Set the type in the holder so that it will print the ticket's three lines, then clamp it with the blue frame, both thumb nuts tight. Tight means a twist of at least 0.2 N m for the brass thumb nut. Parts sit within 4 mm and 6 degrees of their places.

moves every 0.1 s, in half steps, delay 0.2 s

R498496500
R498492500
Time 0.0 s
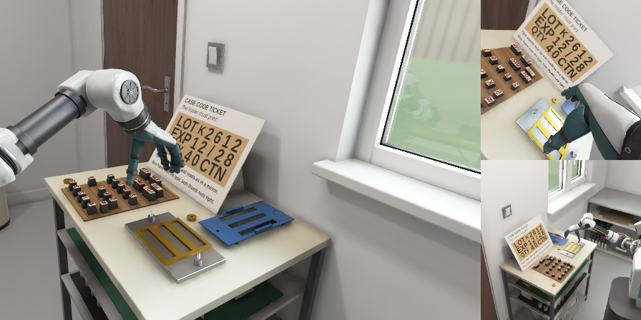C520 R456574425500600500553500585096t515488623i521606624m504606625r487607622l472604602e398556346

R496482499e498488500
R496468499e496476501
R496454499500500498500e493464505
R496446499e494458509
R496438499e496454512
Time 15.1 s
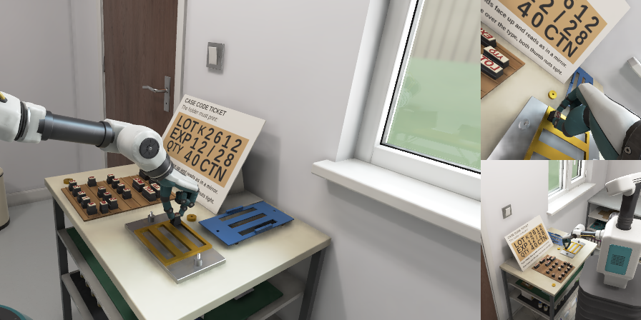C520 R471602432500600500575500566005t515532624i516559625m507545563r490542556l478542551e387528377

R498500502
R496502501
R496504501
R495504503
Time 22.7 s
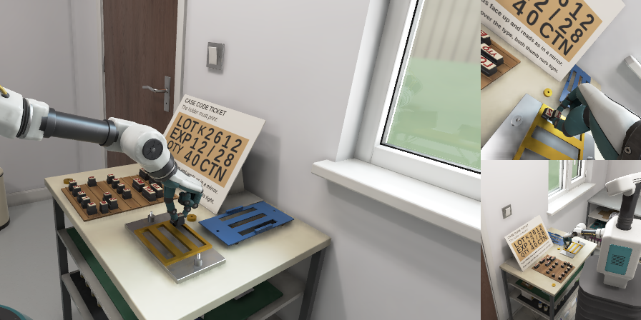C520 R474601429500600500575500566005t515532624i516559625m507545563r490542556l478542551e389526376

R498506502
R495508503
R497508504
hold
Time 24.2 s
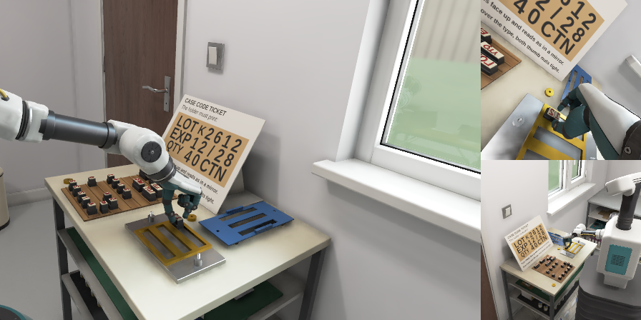C520 R473601430500600500575500566015t515526625i515566625m507545563r490542557l478541552e388527377

R417480571l501498504
R408490580m499500506r500499505l501499503
R405498584r500500502
R407502582r500500502l500500502
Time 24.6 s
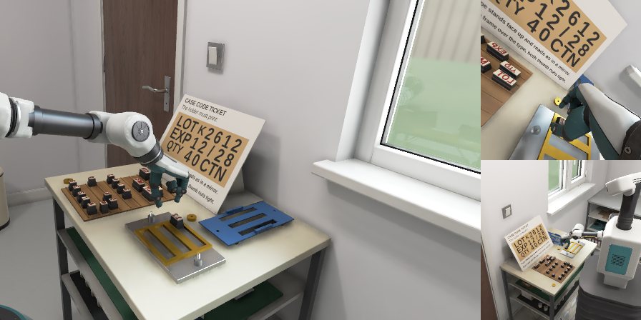C520 R462596439501600500575499566021t515522625i515572625m507543572r490540563l479539556e385527372

R408502580
R408500580m500500501
R409498582l500501501
R409500582
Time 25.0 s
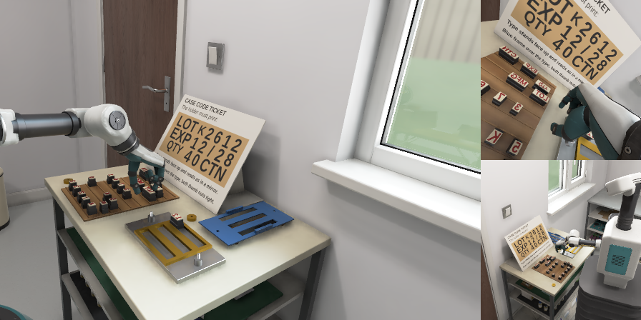C520 R444597455501600500575500566021t515522625i515572625m506543573r490540566l478538559e374539378

R410502580
R415500575i500499500
R426502565
R441502551
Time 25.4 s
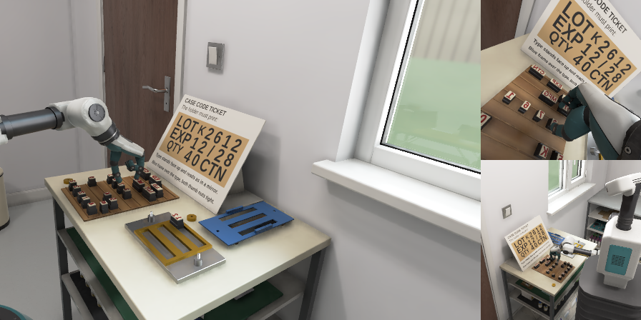C520 R427597470501600500575499566021t515522625i515572625m506543574r490540566l478539559e358549392

R460510534
R479512519
R493510507500502500500
hold
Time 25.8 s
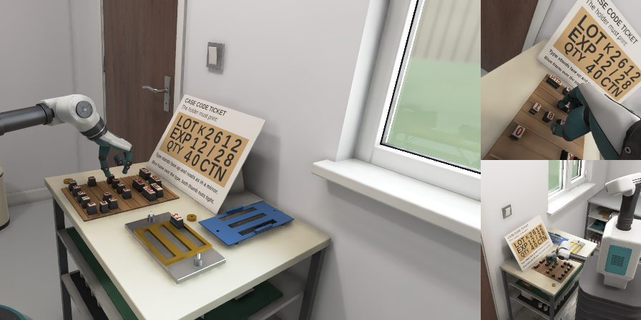C520 R417599479500600500575500566021t515522625i515572625m506543574r490540566l478539559e345553404

R498498502
hold
hold
R498514502t500513500i500488500
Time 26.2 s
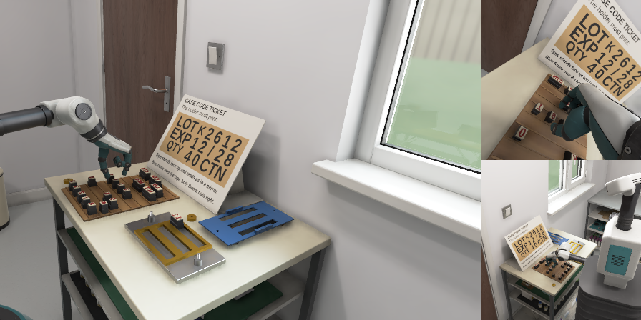C520 R417600480500600500575500566021t515522625i515572625m506543574r490540566l478539559e344553405

R498530502
R498532502t500506500i500493500
R500516502t501507498i501494498m500500499
Rt501511497i502490497m500500497r500500497l501500498
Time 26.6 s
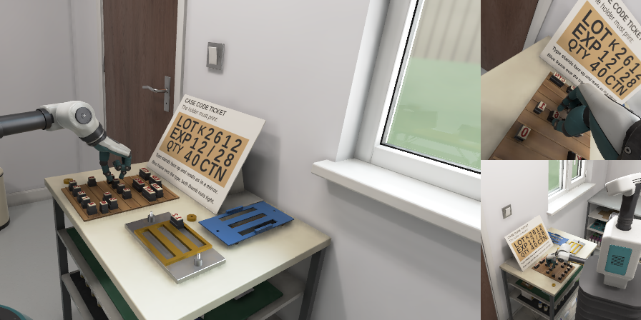C520 R416603480500600500575500566006t515532625i515562626m506543574r490540566l478539559e344553405

Rt502516495i503485495
R498498500i502486496m500500497r500500497l501501497
Rm500500497r500500497
Rm500500497l501500498
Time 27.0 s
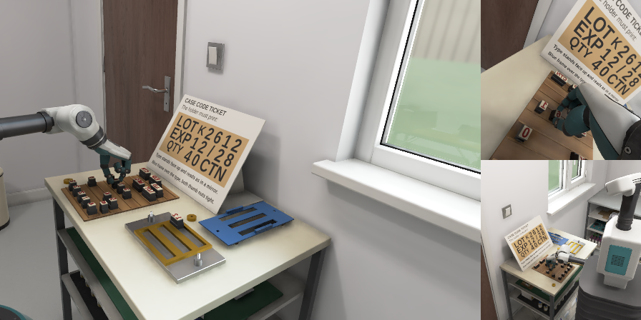C520 R416605480500600500575500566003t515534624i516560625m506543572r490540563l479539558e344553406

Rm500500497r500500497l500500498
hold
Rm500500497r500501497l500500498
hold
R500500500m500500497r500501497l500501498
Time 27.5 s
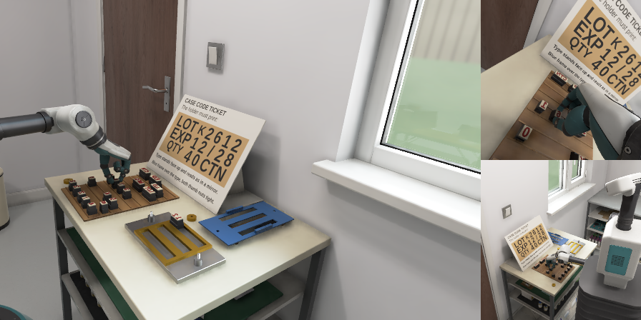C520 R416605480500600500575499566003t515534624i516560625m506544567r490540559l479540554e344553405

hold
Rm500501498r500501498l500501498
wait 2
R498484502
R502464498
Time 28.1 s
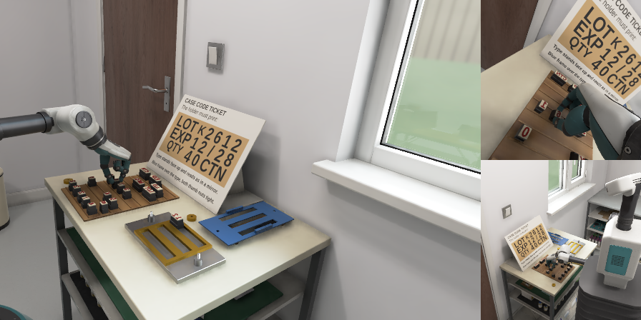C520 R417605480501600500575499566004t515534624i516560625m506545564r490542556l478541551e344553405

R519444485
R540440464500500502500
R564458442
R581478426
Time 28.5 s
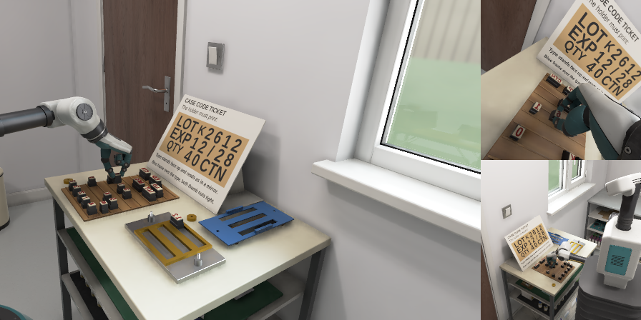C520 R419598478501600500575499566004t515534624i516561625m506545564r490542556l478541551e345553404

R589494417
R591494418
R588494419
R588494421
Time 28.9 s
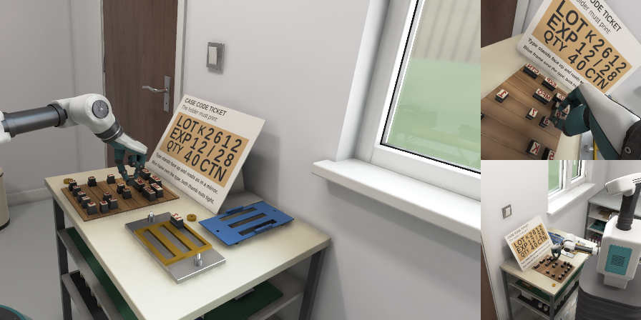C520 R434594464499600500575500566004t515534624i515561625m506545564r490542556l478541551e362547389

R586496419
R589494417
R591494418498498498500
R590494420
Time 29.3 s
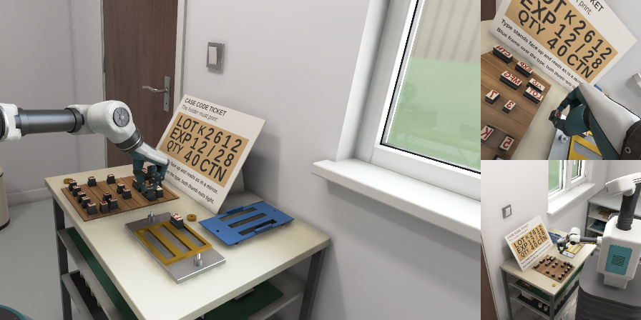C520 R451594448499600500575500566004t515534624i515561625m506545564r490542556l478541551e377535375

R586494421
R581496424500500500500
R564510442
R543526462
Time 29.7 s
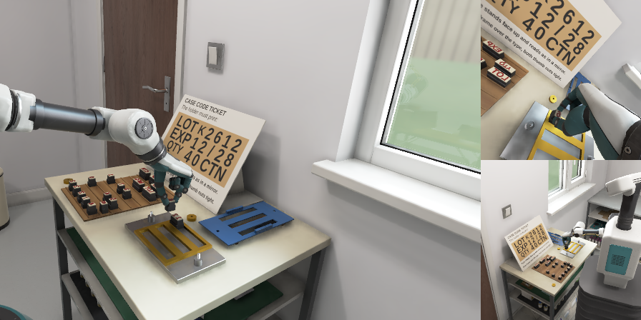C520 R469594432500600500575500566004t515534624i515561625m506545564r490542556l478541551e388523370

R517532483t501513496m500500499r500501499l500501500
R503526496
R495514503
hold
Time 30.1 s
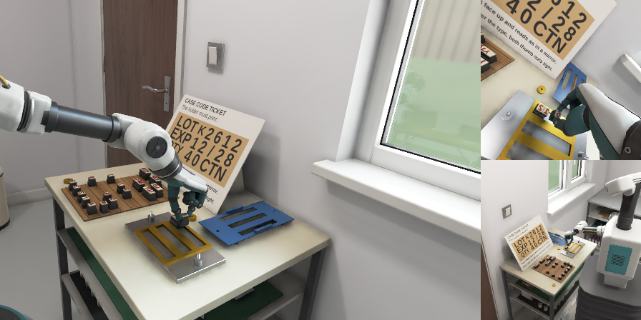C520 R477599425499600500575501567004t515534624i515561625m506545563r490542556l478542551e391523374

hold
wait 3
R498494502
hold
R496494501
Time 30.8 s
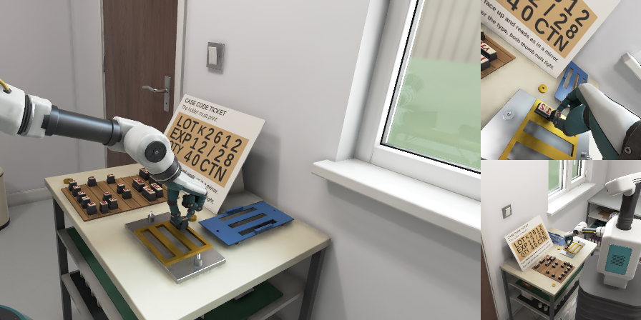C520 R476600425500600500575500566004t515534624i515561625m506545563r490543555l478542551e391524376

hold
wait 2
R497498504
R497500506
R495502507
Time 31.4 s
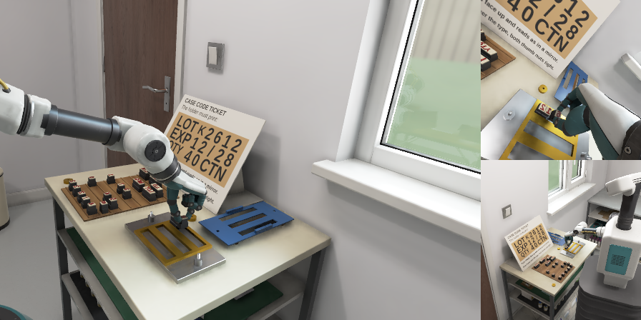C520 R476600425500600500575500567004t515534624i515561625m506545563r490543555l478542551e391524375

R495504505
R498506502
R498508502
R498508502
